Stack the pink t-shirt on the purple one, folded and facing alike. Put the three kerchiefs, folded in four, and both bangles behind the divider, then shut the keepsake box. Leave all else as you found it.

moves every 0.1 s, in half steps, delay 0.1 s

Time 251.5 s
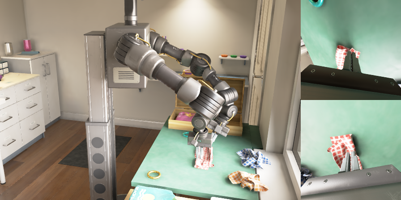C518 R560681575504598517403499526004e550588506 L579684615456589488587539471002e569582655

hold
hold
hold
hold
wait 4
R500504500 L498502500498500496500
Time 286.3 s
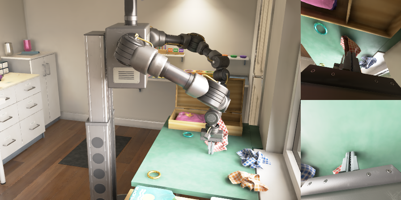C518 R579687598502600509403500525007e563590539 L598650651490591459597500475002e570560724

R494470479517500496540 L494460483500500496500
R492462469523502495540 L491444475501498494500
R490456465527502493540e472484396 L487436470501498494500
R490454463529500491540e463482389 L486432464501498494500
R490456463531500492528 L486434462501498494500
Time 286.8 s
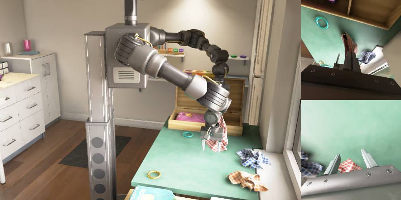C518 R577680593506597523404500526072e559587522 L596640646493591459597496476002e571553724

R490458463533500492500 L485436456501498492500
R490460463533500492500 L485440454501500492500
R489460460533500492500 L484440452501500492500
R489460460533500492500 L484442452501498492500
R491460461533500492500 L484442452501498492500
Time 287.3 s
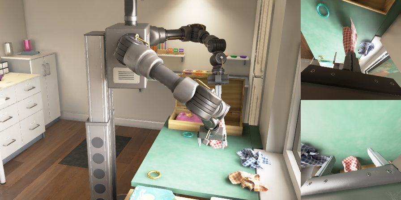C518 R575669583513586549403500526100e544585496 L592624636500592460597490477002e573544719

R490462465533500490500 L484444452501498492500e509454461
R490464467533500490500 L484448452501498492500
R491466471533500492500 L482454448499498490500
R495470475533500492500 L480458445501498490500
R494476479533500492500 L480464445501498490500
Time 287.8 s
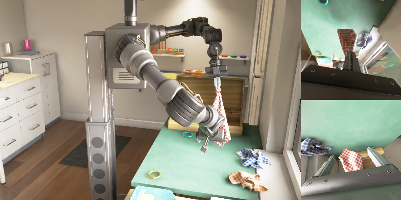C518 R572659573519565573403500526100e524583478 L588609622509592461596482479002e576532707

R496478483529500491500 L484470452501498492500
R496482485523500493500e473500487 L487476460501500492500
R497488492517500496500 L491482475501500494500
R498494496 L495490487
R500498500504500498500 L498498496
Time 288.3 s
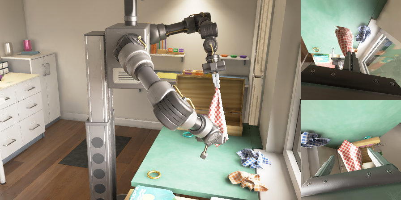C518 R571654570523548585403500526100e517584475 L584603612515591462595476479002e576528698

hold
R500500502500500500500
hold
hold
hold
